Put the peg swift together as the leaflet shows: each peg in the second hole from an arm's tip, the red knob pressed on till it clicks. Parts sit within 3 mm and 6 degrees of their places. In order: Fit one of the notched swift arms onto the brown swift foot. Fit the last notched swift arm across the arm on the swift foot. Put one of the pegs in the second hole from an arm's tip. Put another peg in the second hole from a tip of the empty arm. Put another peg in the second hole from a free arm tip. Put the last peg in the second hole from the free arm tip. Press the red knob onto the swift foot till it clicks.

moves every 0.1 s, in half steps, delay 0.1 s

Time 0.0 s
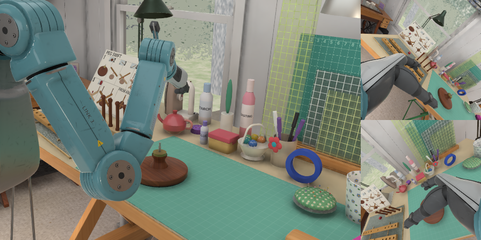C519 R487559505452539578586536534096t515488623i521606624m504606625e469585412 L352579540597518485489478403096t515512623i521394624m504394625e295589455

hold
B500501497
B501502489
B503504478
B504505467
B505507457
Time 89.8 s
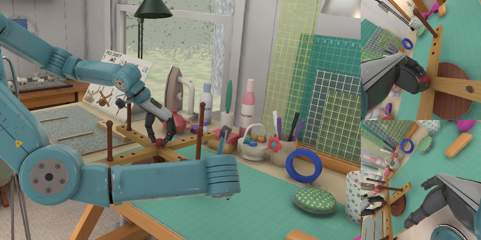C519 R516601449450522584572564526096t515488623i521606624m504606625e450574391 L486613530501599511400500509019t515470624i524437625m506436625e398562562

hold
L500500500500498500500t501486496i499507498m500507498
Lt500495499i500502499m500502499
L500500500500498500500t500501500i500499500m500499500
Lt500501500i500499500m500499500
Lt500502500i500498500m500498500
Lt500502500i500498500m500498500
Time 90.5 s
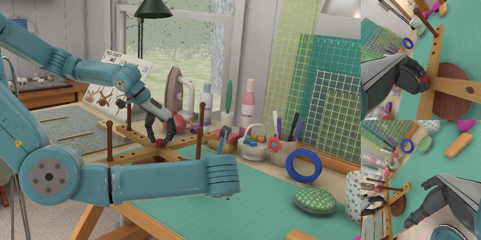C519 R516601449450522584572564526096t515488623i521606624m504606625e450574391 L487613530501599511400500507022t515472624i525435625m506434625e398562562

L500494500t500506500i499494500m500494500
L500486500498500500500t500506500i499494500
L500474502494500499500
L502470502488502500500t500502500
L514478501486502501500i500499500
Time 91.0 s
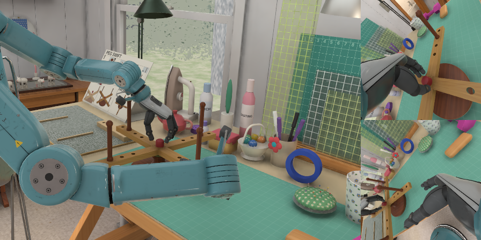C519 R516601449450522584572564526096t515488623i521606624m504606625e450574391 L486610530501600509400500508035t515478624i524429625m506428626e398561563

L529492501486500503500
L532500498492500501500
L528504497
L514506499
L504510501
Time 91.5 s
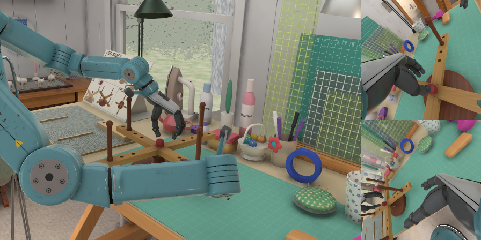C519 R516601449450522584572564526096t515488623i521606624m504606625e450574391 L492608529500600500400500508036t515479624i524428625m506428626e402559561

L500514500e500498500
L500516500
L500518500
L498526500
L498530502t500498500
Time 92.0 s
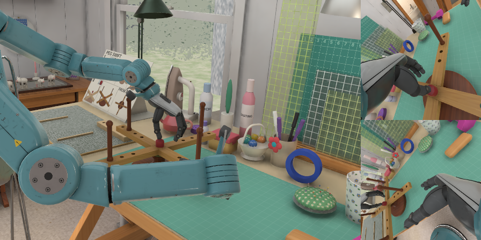C519 R515601449450522584572564526096t515488623i521606624m504606625e450573391 L493609529500600500400500508037t515480624i524428625m506428626e402559560

L496534503
L496536503t501497500
L494536503500500500500t501496500
Lt501495500
Lt502495500
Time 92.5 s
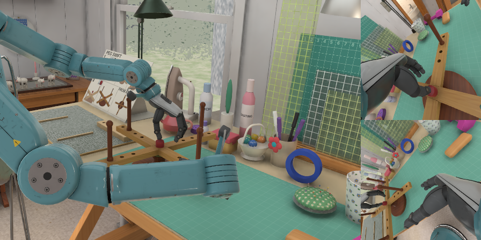C519 R515601449450522584572564526096t515488623i521606624m504606625e450573391 L494610529500600500400500509038t514481624i524428625m506428626e403559560

hold
L496528503t502495501
L496518503t502494501
L496506503
L498498502t502495500
L492492501
